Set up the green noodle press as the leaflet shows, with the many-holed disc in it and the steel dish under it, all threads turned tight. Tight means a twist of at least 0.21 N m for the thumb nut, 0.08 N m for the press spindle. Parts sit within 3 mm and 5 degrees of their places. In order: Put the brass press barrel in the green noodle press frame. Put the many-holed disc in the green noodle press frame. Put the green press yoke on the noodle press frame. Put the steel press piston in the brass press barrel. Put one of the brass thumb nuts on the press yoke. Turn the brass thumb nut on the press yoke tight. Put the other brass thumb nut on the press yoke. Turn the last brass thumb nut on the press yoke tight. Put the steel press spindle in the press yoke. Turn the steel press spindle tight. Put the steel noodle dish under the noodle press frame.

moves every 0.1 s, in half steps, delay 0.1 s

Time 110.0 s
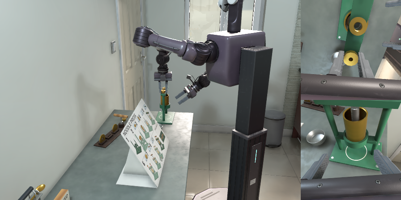C521 R538672690419557491489500599093e642592743 L515652676500600501596500474027e489553612

L504500495499610504500
L503500497499610504500
L501500496499612502500
L503500497499610502500
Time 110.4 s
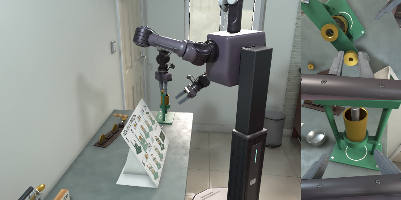C521 R538672690419557491489500599093e642592743 L515652676500600501544501410027e489553612

L501500496499610502500e497506503
L503500497499602502510
L503500497499564502509
hold
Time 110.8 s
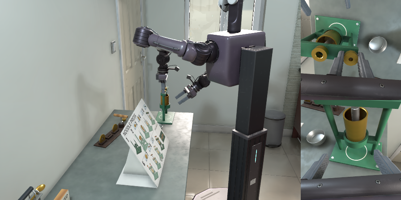C521 R538672690419557491489500599093e642592743 L515652676500600500478500403032e489554612

L501498498
L502498501502500501500
L502498501
hold
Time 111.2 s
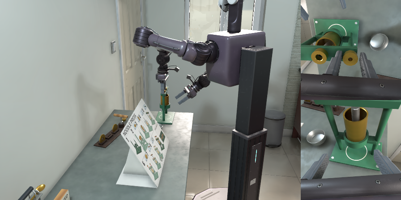C521 R538672690419557491489500599093e642592743 L515652676499600501476501403036e489554612

hold
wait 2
L504498498500454500500
L504498498500406500500
L503498500500392500500e498506506
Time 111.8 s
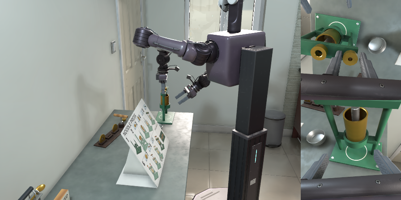C521 R538672690419557491489500599093e642592743 L515652676499600501511501401036e489555612

L503498500500392500500
L503498500501390498500
L504500498501390498500e497510500
L503498497500390500500
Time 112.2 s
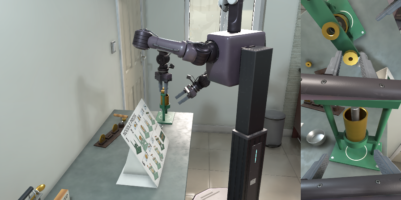C521 R538672690419557491489500599093e642592743 L515652676500600501581500441036e488557612

L503498500500390500500
L503498500502390501500e497506500
L503498500502390501500
L503498500501390498500
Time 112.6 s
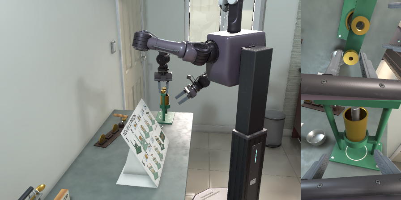C521 R538672689419557491489500599093e642592743 L515652676499600501598501520036e488559611

L503500500501390498500e499508504
L504498498500390500500
L504498498500390500500
L504500498500390500500e499504504
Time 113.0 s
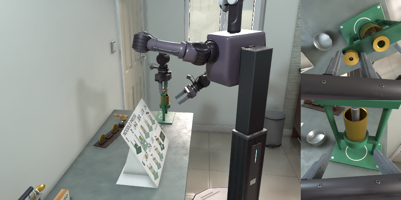C521 R538672690419557491489500599093e642592743 L515652676500600500551500586036e487561611

L503498500500390500500
L503498500500390500500
L501498498501390498500e503492505
L503498500503390500500
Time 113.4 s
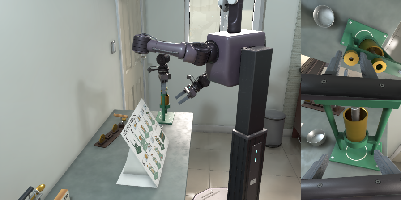C521 R538672690419557491489500599093e642592743 L515652676500600500469500595036e487561611

L504498498500390500500e501496506
L504500498500390500500
L503498500500390500500
L503498500501390498500e499504502
